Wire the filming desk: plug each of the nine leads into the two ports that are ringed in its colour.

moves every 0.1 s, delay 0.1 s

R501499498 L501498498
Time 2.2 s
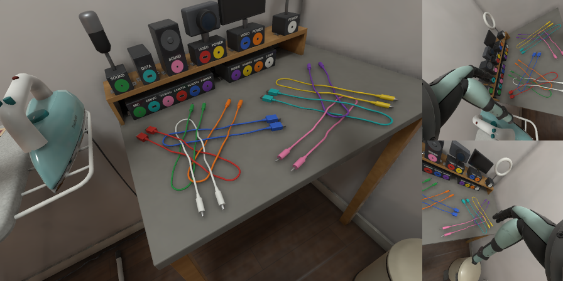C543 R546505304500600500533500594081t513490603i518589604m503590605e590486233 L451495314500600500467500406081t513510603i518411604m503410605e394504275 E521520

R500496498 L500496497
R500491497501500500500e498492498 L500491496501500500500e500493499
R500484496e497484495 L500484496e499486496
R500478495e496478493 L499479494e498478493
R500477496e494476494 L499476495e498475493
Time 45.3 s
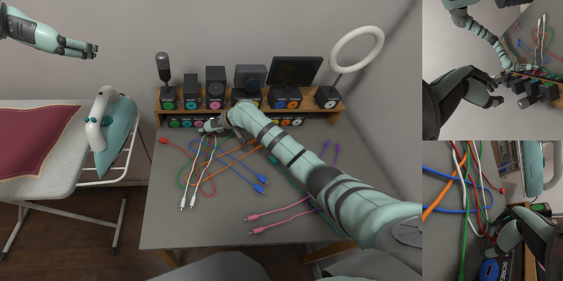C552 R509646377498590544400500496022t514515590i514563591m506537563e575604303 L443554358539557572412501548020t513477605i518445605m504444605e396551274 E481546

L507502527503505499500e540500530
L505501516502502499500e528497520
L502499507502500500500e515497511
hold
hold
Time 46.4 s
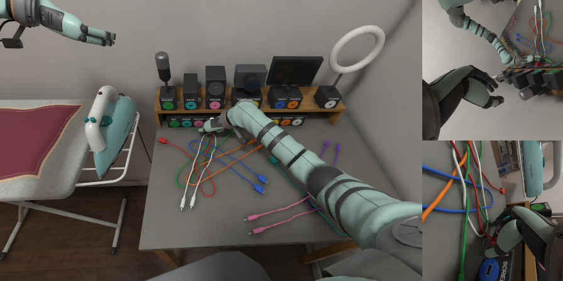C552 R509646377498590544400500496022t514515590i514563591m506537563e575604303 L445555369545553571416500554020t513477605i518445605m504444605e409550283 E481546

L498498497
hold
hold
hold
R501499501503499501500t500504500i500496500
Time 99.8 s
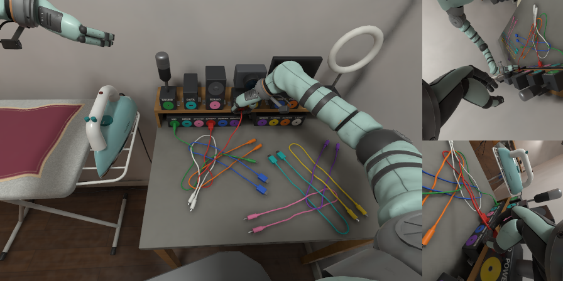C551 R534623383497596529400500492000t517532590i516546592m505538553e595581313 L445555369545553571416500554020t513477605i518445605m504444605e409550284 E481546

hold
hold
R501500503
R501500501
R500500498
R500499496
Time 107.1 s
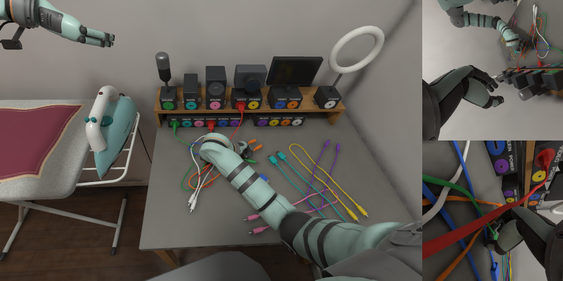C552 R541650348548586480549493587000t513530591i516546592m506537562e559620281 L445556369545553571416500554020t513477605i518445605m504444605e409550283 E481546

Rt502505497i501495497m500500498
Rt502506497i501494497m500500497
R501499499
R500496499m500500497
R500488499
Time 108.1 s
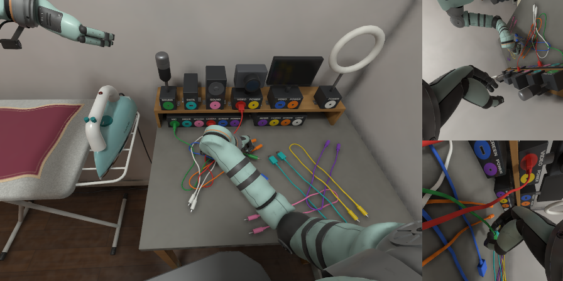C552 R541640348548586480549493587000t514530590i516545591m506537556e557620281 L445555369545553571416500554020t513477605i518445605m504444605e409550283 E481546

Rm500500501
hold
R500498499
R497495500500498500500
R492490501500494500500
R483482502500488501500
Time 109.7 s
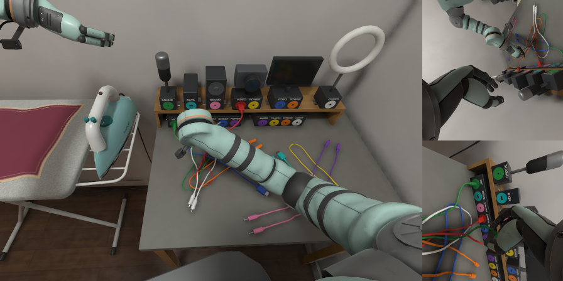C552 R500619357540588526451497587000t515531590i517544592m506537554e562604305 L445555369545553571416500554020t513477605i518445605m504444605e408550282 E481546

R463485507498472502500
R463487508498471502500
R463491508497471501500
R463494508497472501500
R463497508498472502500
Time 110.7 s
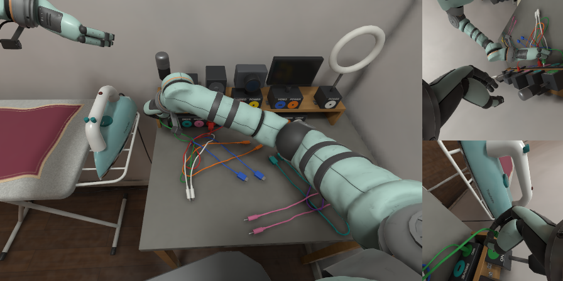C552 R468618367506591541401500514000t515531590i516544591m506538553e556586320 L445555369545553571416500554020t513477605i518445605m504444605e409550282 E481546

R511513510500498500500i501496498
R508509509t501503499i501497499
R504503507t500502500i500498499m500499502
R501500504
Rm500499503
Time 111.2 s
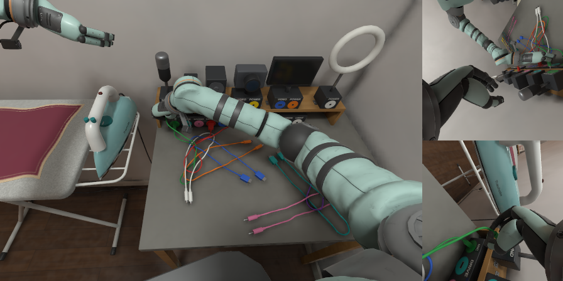C552 R471623372505591541401500512000t514530590i516545592m506537554e557586319 L445555369545553571416500554020t513477605i518445605m504444605e408550282 E481546

Rt501503499i501497498
hold
hold
hold
R501498500495503500500
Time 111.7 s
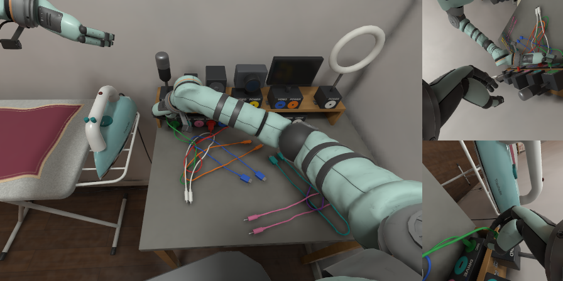C552 R471623372505591541401500512000t514530590i516545592m506537556e557586320 L445555369545553571416500554020t513477605i518445605m504444605e408550282 E481546

R501498502491505500500
R500498502489505500500
R500498502489505500500
hold
hold
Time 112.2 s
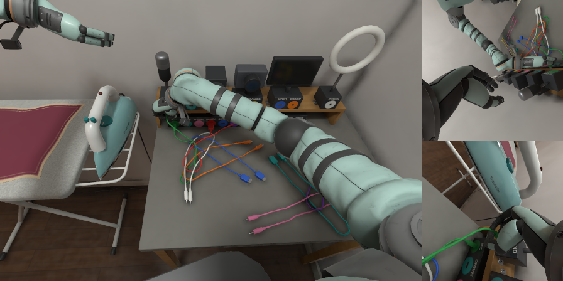C552 R471623373508596525402503520000t514530590i516545592m506537556e553583321 L445555369545553571416500554020t513477605i518445605m504444605e408550282 E481546

R501498499500500499500
hold
hold
R501499500
R501499502
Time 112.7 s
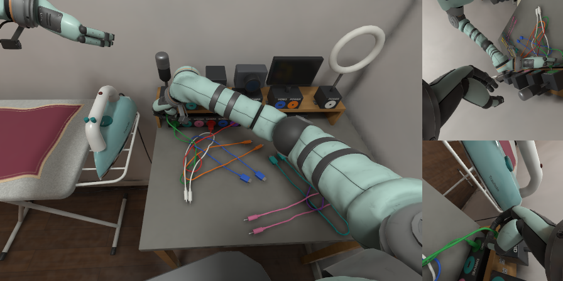C552 R471623373509596525402504520000t514530590i516545592m506537556e553583321 L445555369545553571416500554020t513477605i518445605m504444605e408551282 E481546

R501498503
R500498504
R499498504
R499497504
R500498503
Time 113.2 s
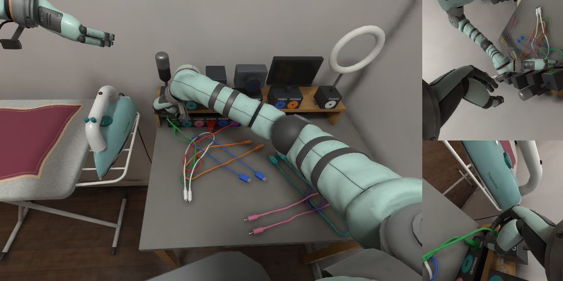C552 R471623376509596525402504520000t515530590i516545592m506537556e551582322 L445555369545553571416500554020t513477605i518445605m504444605e408551282 E481546

R500498503
Rt500504498i500496498
Rm500501499
Rt501505498i501495498m500501498
hold
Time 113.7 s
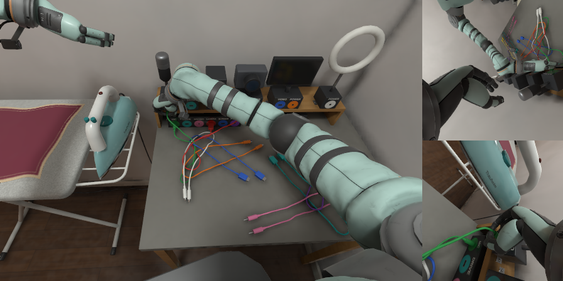C552 R471623377509596525402504520000t515530590i516544592m506537556e550581322 L445555369545553571416500554020t513477605i518445605m504444605e409550283 E481546

Rt501506498i501495497m500500498
R501499498
R501499496
R501498493t500505498m500500499
R501498490t501503499i500497499
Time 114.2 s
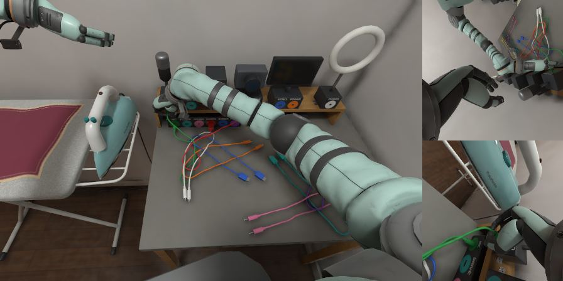C552 R471623375509596525402504520000t514531590i516544592m506537553e551582321 L445556369545554571416500554020t513477605i518445605m504444605e409550282 E481546

R501498490i500496498m500500501
R501497492i500497498
Rm500500502
Rm500500502
hold
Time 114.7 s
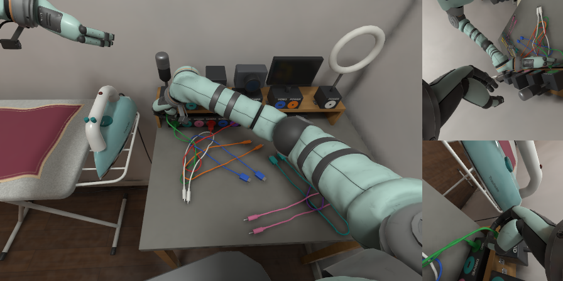C552 R471623373509596525402504520000t514530590i516545592m506537555e553583321 L445555369545553571416500554020t513477605i518445605m504444605e408551282 E481546

Rm500500502
hold
R500499500
R500501501
R500500503
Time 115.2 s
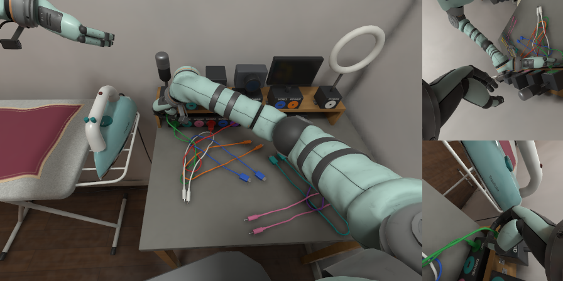C552 R471624373509596525402504520000t514530590i516545592m506537557e552583321 L445555369545553571416500554020t513477605i518445605m504444605e408551282 E481546

R500498504
R500497504
R500497503
R501497503
R501498503
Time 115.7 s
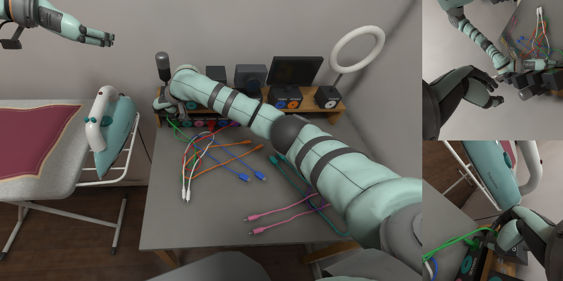C552 R471623376509596525402504520000t515530590i516545592m506537557e551582322 L445555369545553571416500554020t513477605i518445605m504444605e408551282 E481546

R500498502t500504498i501496498m500500499
R500498501t500505498i501495498
Ri501495497m500500498
Rt501506498i501495497m500500498
Rm500500498
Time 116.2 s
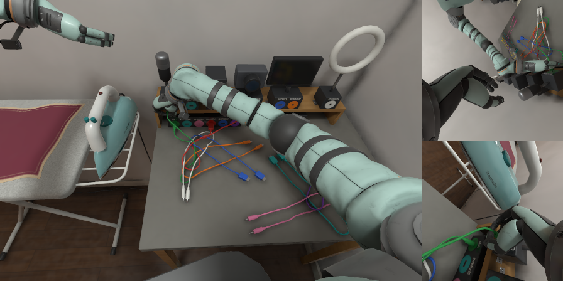C552 R471623376509596525402504520000t515530590i516544592m506537555e550582322 L445555369545553571416500554020t513477605i518445605m504444605e409550283 E481546

R501498498i501495497
R501498496m500500499
R501498493t501505498
R501498490t501503499i500497499
R501498490t501504498i500496498m500500501
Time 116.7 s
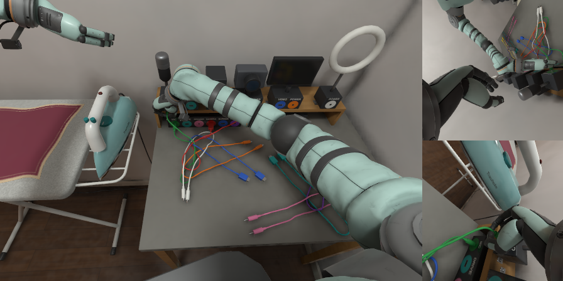C552 R471623374509596525402504520000t514531590i516544592m506537553e552582321 L445556368545554571416500554020t513477605i518445605m504444605e408550282 E481546

R501498493t501503499i500497498
Rm500500502
hold
R500499499m499500502
hold
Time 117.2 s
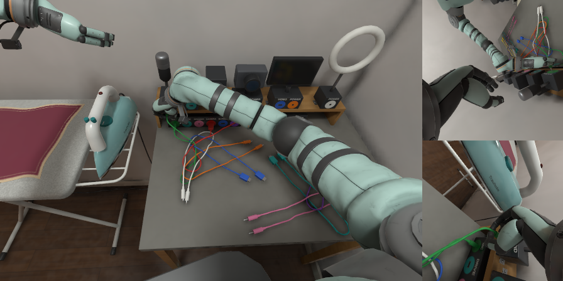C552 R471623373509596525402504520000t514531590i516545592m505537556e553583321 L445555369545553571416500554020t513477605i518445605m504444605e408550282 E481546

hold
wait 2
R501498498
hold
R501498499
hold
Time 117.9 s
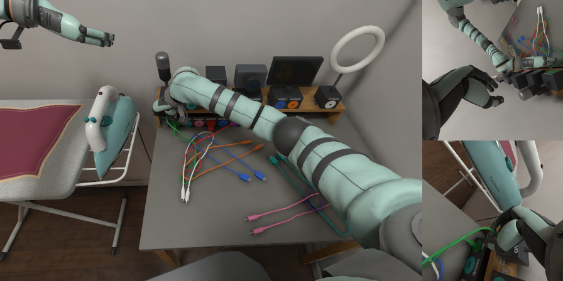C552 R471623372509596525402504520000t514531590i516545592m505537556e553583321 L445555369545553571416500554020t513477605i518445605m504444605e408551282 E481546

hold
R501498501
R500498503
R500498503
R500497503
R500497504
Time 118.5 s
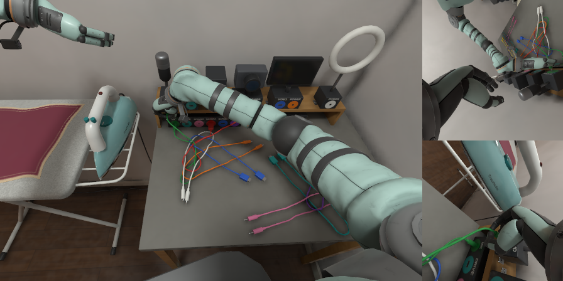C552 R471623374509596525402504520000t514530590i516545592m505537556e552582321 L445555369545553571416500554020t513477605i518445605m504444605e408551282 E481546

R500497505
R501497505t500504498i501496498
R501498505t500505498
Rm500500499
Rt500506497i500498499m500500498
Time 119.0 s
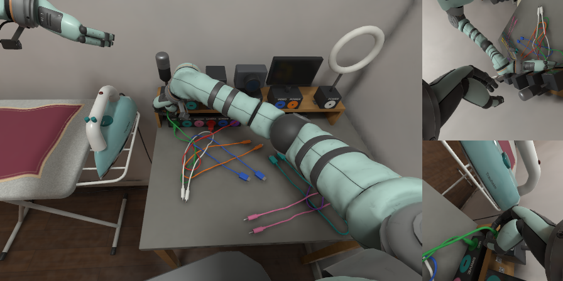C552 R471623376509596525402504520000t515530591i517541590m505537556e551582322 L445555369545553571416500554020t513477605i518445605m504444605e409550283 E481546

Rt500507497i500498499
Rm500500498
hold
R501499501m500501499
R501499499
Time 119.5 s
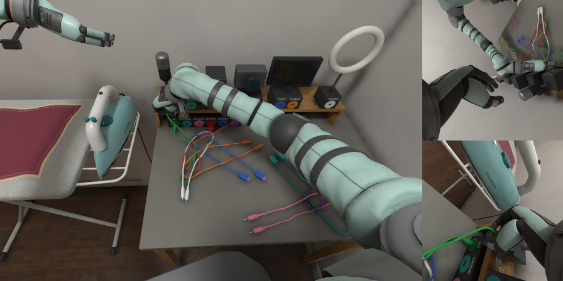C552 R471623376509596525402504520000t515531590i517540589m505537553e551582322 L445555369545553571416500554020t513477605i518445605m504444605e409550283 E481546

R501499497
R501498495
R501498494i500497499
R501498494t500503499i500498499
Rt500501500i500499500m500499501
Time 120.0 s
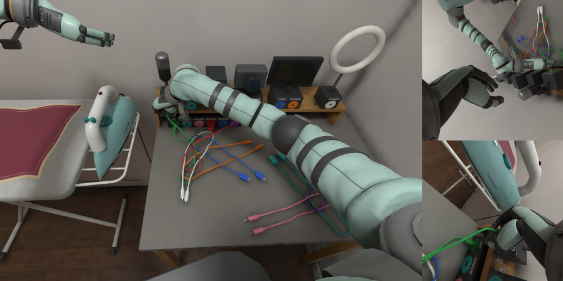C552 R471623374509596525402504520000t515533590i516541590m505538553e552582321 L445555369545553571416500554020t513477605i518445605m504444605e408551282 E481546

Rt500502500m500499502
Rm500499503
hold
R500498499500501500500t501503498i501498499
R500499498499504500500t501504498i501497498
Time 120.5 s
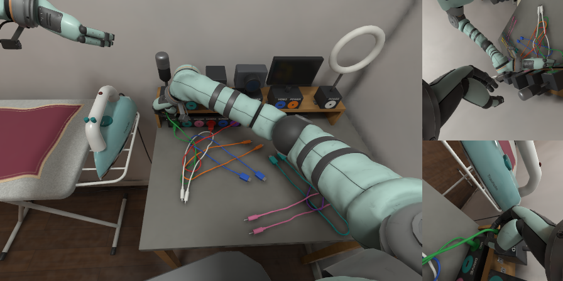C552 R471623374509596525402504521000t514533590i517542591m505537556e552582321 L445555369545553571416500554020t513477605i518445605m504444605e408551282 E481546

R501500498497508500500
R501502499495514500500t501502499i500498499
R500503499495518500500
R500503499496515500500
R500501499497511500500m500500501
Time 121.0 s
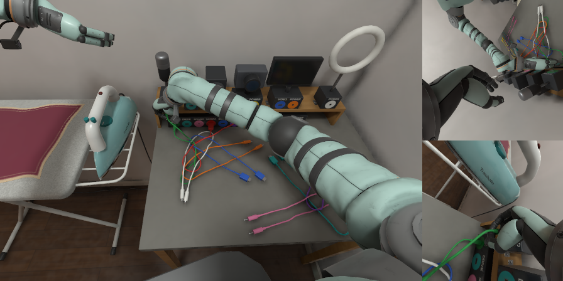C552 R471625374514598514410507543000t515533591i517542591m505537556e550583321 L445555369545553571416500554020t513477605i518445605m504444605e408551282 E481546

R500499499498506500500
Rt500503499
Rt500504498i500497498m500500499
hold
R501498498t501504498m500500498
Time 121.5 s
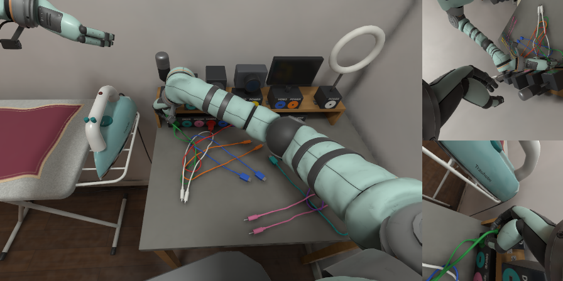C552 R471625373515598512412507547000t514533590i516542591m505537556e549583321 L445555369545553571416500554020t513477605i518445605m504444605e408551282 E481546

R503498494501500500500
R506498490503501500500
R510498482505503501500t501503499i501498499
R515497476506504501500m500500501
R520498473507506500500
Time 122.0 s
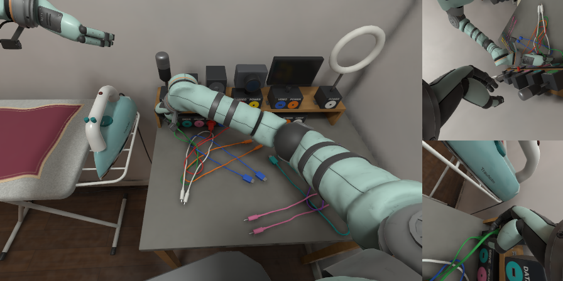C552 R476625365515597519415502552000t514533591i517542591m505537555e557587319 L445555369546553571416500554020t513477605i518445605m504444605e408551282 E481546

R526500473507508499500t501504498i500497498
R535503476505512497500i500496498
R543505480504516496500t501505498m500500499
R547505482504518496500t501505497i501495497m500501498
R550506483504519495500
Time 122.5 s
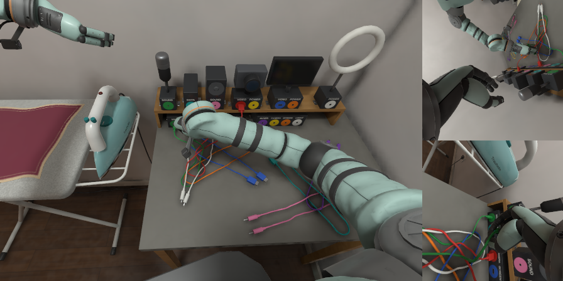C552 R495627355523594524429500570000t514533590i517541591m505537555e573596311 L445555369546553571416500554020t513477605i518445605m504444605e408550282 E481546

R551507484503519495500t501505497i500495497e526512481
R550509486503520496500m500500499e524511480
R550512489502522496500e520513478
R550516493501523496500e517513477
R549519497501524496500e515512478
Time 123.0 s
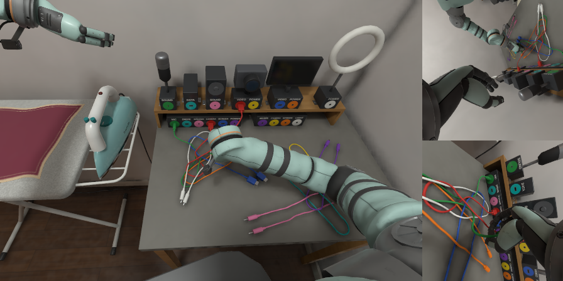C552 R525634348538591514465500594000t514534590i518541591m505538553e586603299 L445555369545553571416500554020t513477605i518445605m504444605e408550283 E481546

R549520499501524497500e513510479
R545521499500522498500e511508481
R538521499500519498500e508506484
R525520499500513498500e504504490
R513518499500507499500e501502496
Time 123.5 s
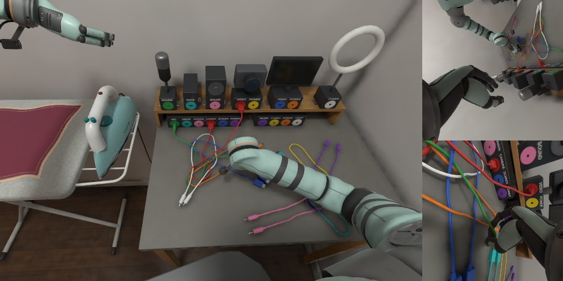C552 R544645348543590501496500600000t514534590i518541591m505538553e593607289 L445555369545553571416500554020t513477605i518445605m504444605e408550283 E481546

R505513499
R501507499
hold
R499500499
hold
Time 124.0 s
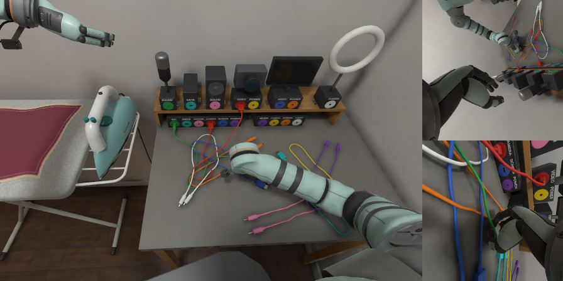C552 R545649348544590500499500600000t514534590i518541591m505538553e593607289 L445555369545553571416500554020t513477605i518445605m504444605e408550283 E481546

hold
R500498499t501501499i499499499
Ri499500499m500499502
Rt500499500i499501500
Rt499489504i498512504m500499504
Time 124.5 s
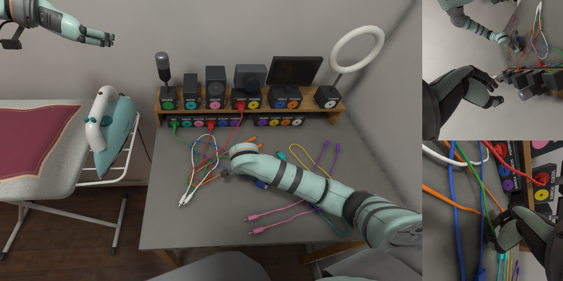C552 R545649348544590500499500600000t514533590i517542591m505537554e593607289 L445555369545553571416500554020t513477605i518445605m504444605e408550283 E481546

Rt498477505i497526505m500500505
Rt499477504i496529504m500500505
Rm500500505
Rt500491500i499513500
R500497499t500495500i499508499
